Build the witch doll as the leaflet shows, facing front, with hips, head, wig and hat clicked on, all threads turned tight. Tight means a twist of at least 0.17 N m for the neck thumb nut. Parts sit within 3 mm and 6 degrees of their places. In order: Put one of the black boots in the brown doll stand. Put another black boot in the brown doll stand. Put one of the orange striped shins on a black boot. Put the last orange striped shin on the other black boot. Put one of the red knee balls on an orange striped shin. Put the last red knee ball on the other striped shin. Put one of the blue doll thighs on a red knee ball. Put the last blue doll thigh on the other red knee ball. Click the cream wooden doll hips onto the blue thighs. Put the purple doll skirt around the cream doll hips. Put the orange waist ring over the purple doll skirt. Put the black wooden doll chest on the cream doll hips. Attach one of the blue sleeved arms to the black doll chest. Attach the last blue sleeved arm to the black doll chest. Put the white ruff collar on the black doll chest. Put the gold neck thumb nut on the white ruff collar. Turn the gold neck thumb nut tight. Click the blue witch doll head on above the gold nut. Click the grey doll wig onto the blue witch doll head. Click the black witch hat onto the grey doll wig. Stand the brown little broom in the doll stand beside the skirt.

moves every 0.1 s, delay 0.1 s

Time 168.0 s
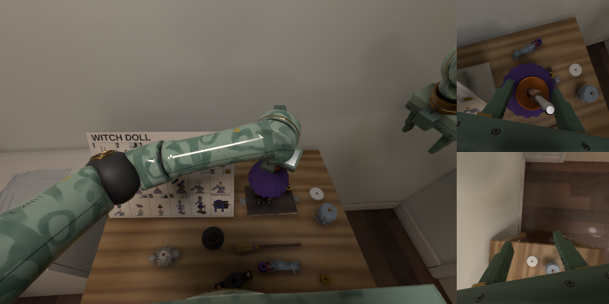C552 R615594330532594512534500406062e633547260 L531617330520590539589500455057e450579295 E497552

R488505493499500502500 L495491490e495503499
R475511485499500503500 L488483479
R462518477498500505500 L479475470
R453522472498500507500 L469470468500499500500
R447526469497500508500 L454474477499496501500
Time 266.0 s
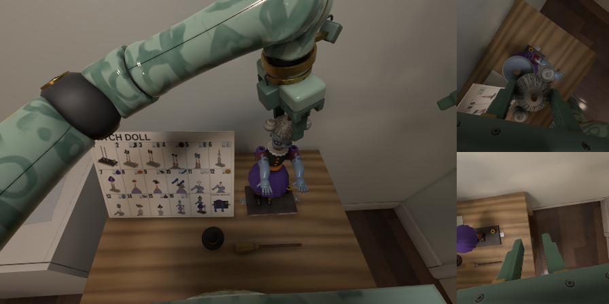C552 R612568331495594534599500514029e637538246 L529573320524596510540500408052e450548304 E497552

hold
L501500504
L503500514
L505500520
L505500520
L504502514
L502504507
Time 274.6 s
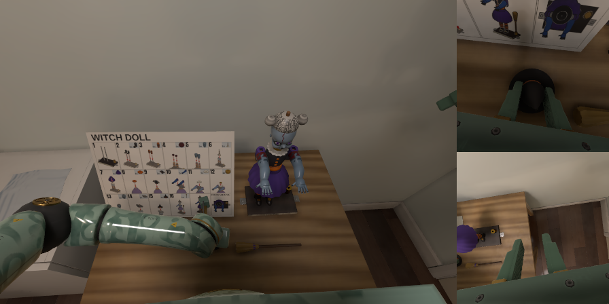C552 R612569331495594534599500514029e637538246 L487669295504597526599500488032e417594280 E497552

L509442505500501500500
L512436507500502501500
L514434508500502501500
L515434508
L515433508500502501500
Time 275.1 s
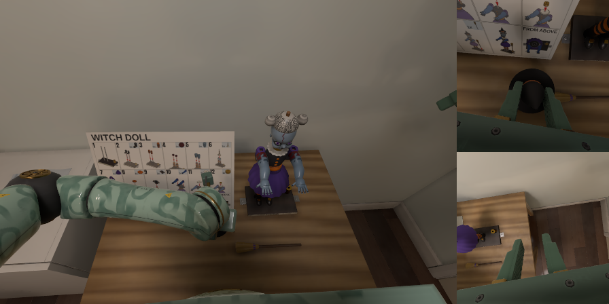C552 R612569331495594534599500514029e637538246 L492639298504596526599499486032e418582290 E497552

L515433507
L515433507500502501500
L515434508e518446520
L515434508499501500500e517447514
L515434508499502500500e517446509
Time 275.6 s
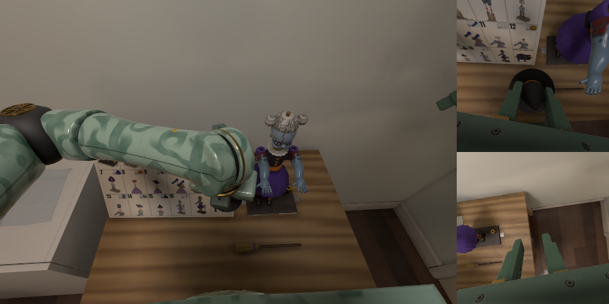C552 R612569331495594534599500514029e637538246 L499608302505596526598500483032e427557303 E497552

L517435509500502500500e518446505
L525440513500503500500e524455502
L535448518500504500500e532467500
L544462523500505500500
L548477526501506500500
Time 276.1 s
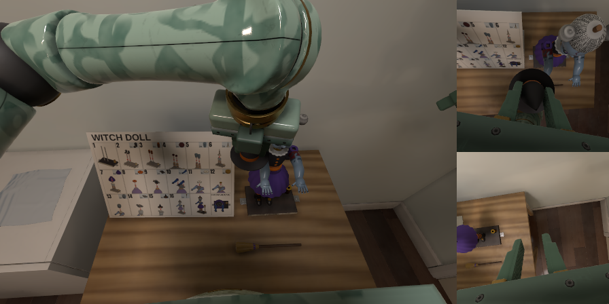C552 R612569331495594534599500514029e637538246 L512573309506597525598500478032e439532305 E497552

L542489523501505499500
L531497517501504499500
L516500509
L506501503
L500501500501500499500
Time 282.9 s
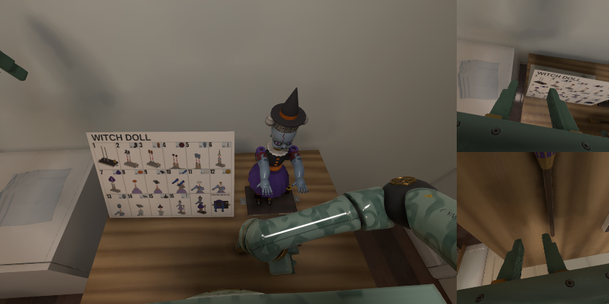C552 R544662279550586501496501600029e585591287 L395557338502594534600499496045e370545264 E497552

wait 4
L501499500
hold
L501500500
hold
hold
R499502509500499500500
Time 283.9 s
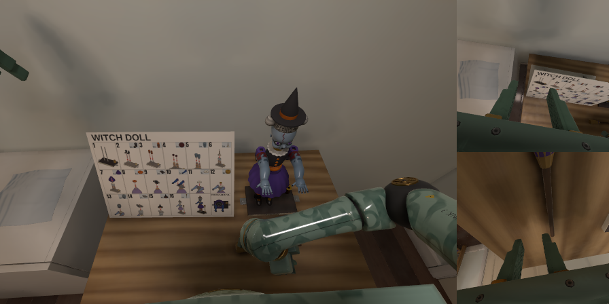C552 R544662279550587501496500600029e585591287 L395557338502594534600500496045e370545264 E497552

R498506517
R498511520
R498515517
R498517512
R499516505
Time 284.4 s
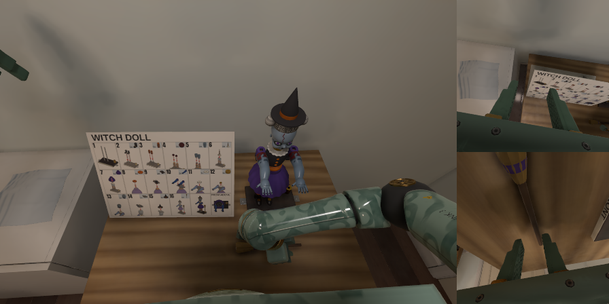C552 R544667287550587502496501600029e584592287 L395557338502594534600500496045e370545264 E497552

R500510501e499507494
hold
R501502500500500500471
hold
hold
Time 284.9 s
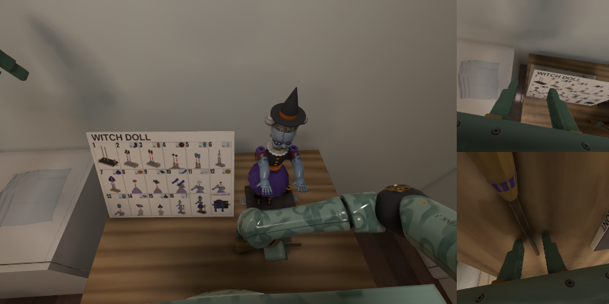C552 R543670289550586502496500600018e583594285 L395557338502594534600500496045e370545264 E497552

hold
hold
hold
hold
R501489497501501501500
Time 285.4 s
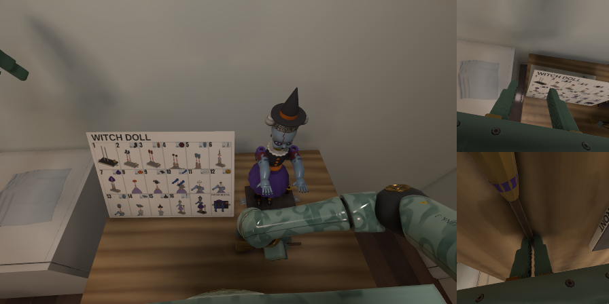C552 R543670289551586502495500600006e583594285 L395557338502594534600500496045e370545264 E497552

R503476496504503503500
R509472494515509509500
R516477491525516515500
R521483488530521520500
R522486488531523523500
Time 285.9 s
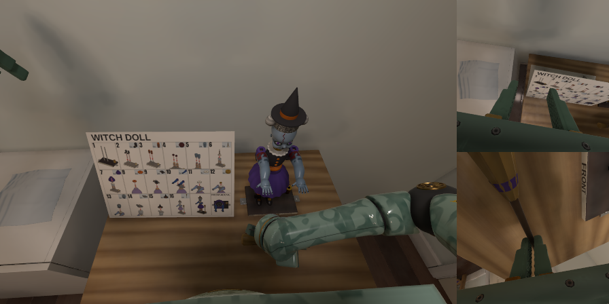C552 R548660286538591517514476596006e594590283 L395557338502594534600500496045e370545264 E497552

R521486488530523525500
R520485488529523527500
R520485489527522530500
R519485494525520532500
R513485508523519534500
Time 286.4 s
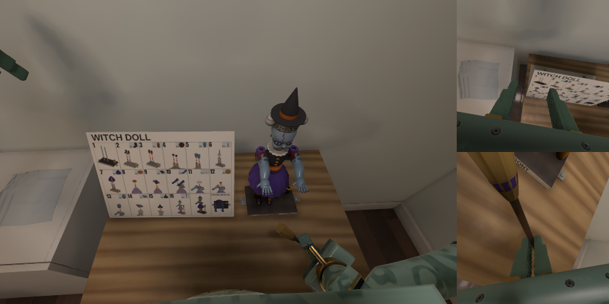C552 R558653280509584553567455559006e619582263 L395557338502594534600500496045e370545264 E497552

R505487525521517534500
R495491546517514530500
R487494560513510524500
R483496564509507519500e491502522
R482497561507505515500
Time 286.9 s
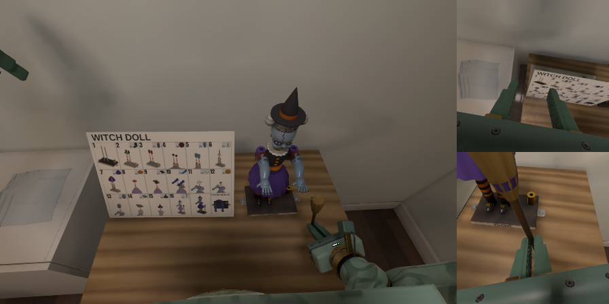C552 R558648300487563577595486528006e627574257 L395557338502594534600500496045e370545264 E497552

R486497549505504511500
R490497535504503508500
R495498518
R498499506501500501500
hold
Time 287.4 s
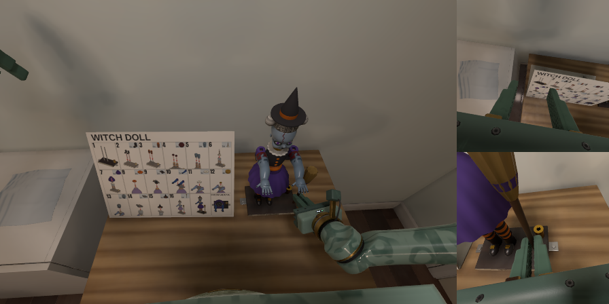C552 R552647319482555582597499522006e622576265 L395557338502594534600500496045e370545264 E497552

hold
R500499512500500501500
R499498525499500502500
R499497532
R499497531499500501500
R500500522
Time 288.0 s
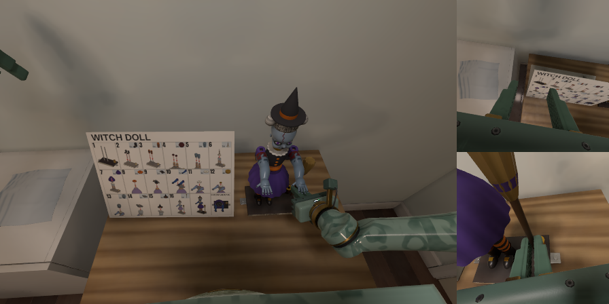C552 R552646327480555581597501523006e621575268 L395557338502594534600500496045e370545264 E497552

R500503512500500501500
R500507504
R500508501
hold
R500504499
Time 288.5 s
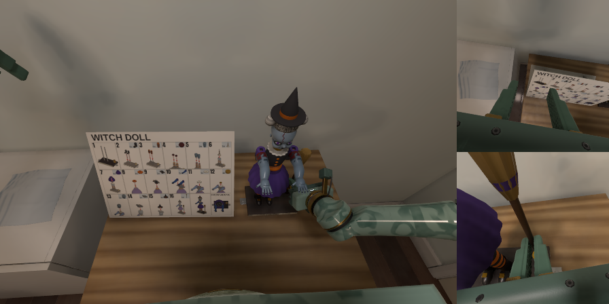C552 R552648334480555581597503523006e619576271 L395557338502594534600500496045e370545264 E497552

hold
hold
hold
hold
R500506500e497501504
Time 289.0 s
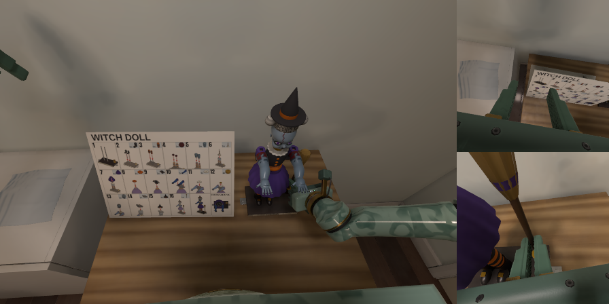C552 R552649334480555581597502523007e619576271 L395557338502594534600500496045e370545264 E497552

R500512500
R500514499
R500513499
R500508499
hold
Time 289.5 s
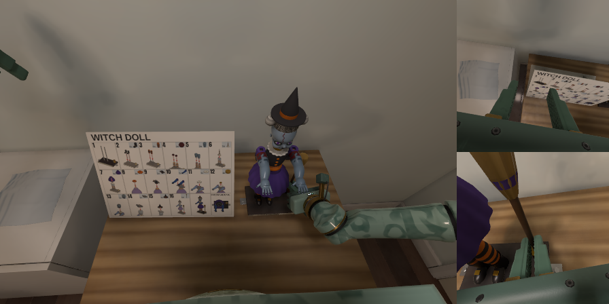C552 R551655334480555581597503523007e617578272 L395556338502594534600500496045e370545264 E497552

hold
R501500499500500500528
hold
hold
R500499500
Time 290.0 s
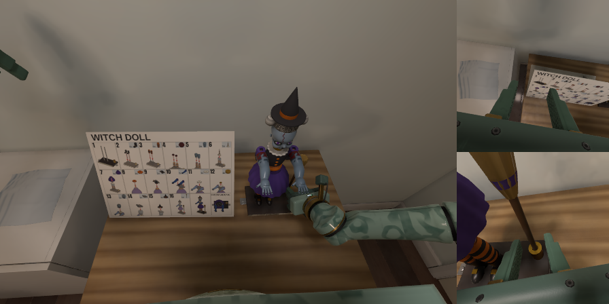C552 R552655334480555581597502523035e616579272 L395556338502594534600500496045e370545264 E497552

R500498499
R502494491
R504490480
R507484468
R509478460
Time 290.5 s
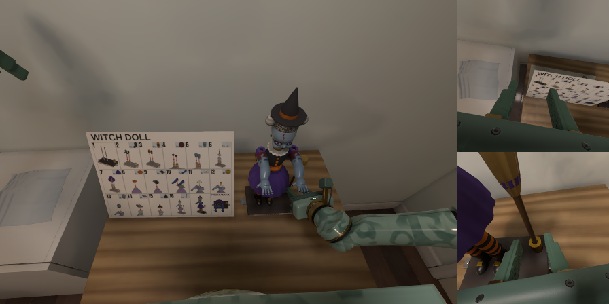C552 R553652328480555581597502522035e619578269 L395557338502594534600500496045e370545264 E497552

R510474455
R510472453
R510473455500500500500
R509475460
R507480468
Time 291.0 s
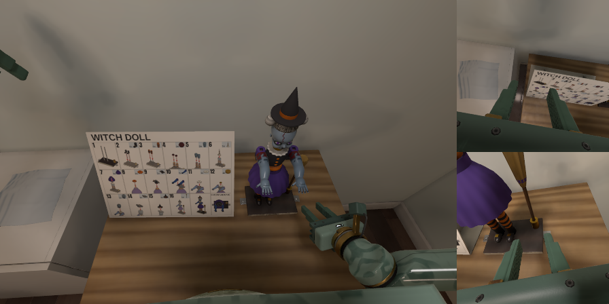C552 R558640307480555581597502522035e629570256 L395556338502594534600500496045e370545264 E497552

R505486477
R502492488
hold
hold
hold
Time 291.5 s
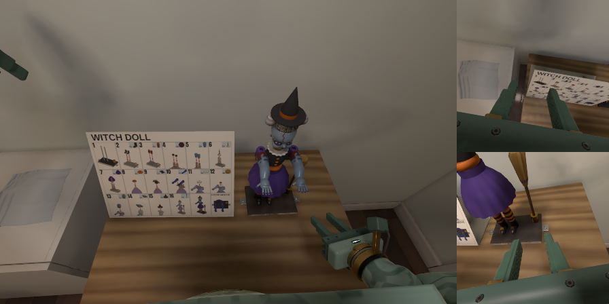C552 R560634297480555581597503522035e632565250 L395556338502594534600500496045e370545264 E497552

hold
hold
hold
hold
hold
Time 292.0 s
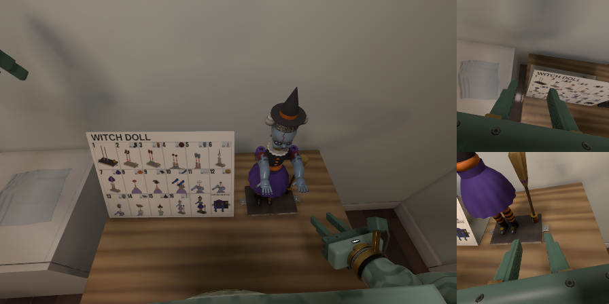C552 R560634297480555581597502522035e632565250 L395556338502594534600500496045e370545264 E497552

hold
hold
hold
hold
hold
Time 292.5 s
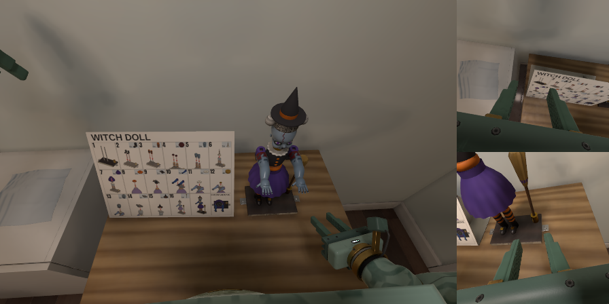C552 R560634297480555581597502522035e632565250 L395556338502594534600500496045e370545264 E497552

done
